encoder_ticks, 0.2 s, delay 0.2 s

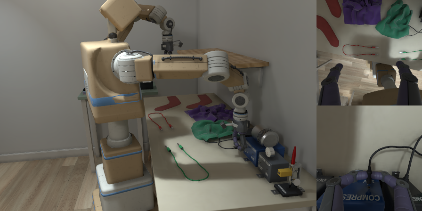R joints 93 27 -124 67 -60 14 58, 470 -323 37, 0 0 -100, 26 97 0, 4, tips 0 -11 128, 0 10 129. L joints 144 16 -115 106 -68 46 -93, 344 160 344, 0 0 -100, 0 -100 0, 126, tips 0 75 146, 0 -74 147. Torso joints 523. Base. Camera -180 -1146 581, 31 90 -31, 94 -34 -5
3109,2355,640,2813,1366,2205,2712,4,0,-11,128,0,10,129,3687,2234,740,3249,1270,2577,988,126,0,75,146,0,-74,147,523,0,0,2048

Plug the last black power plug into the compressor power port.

3095,2302,616,2686,1368,2271,2659,0,0,11,111,0,-24,98,3686,2232,738,3245,1270,2577,986,126,0,75,146,0,-74,147,523,0,0,2048
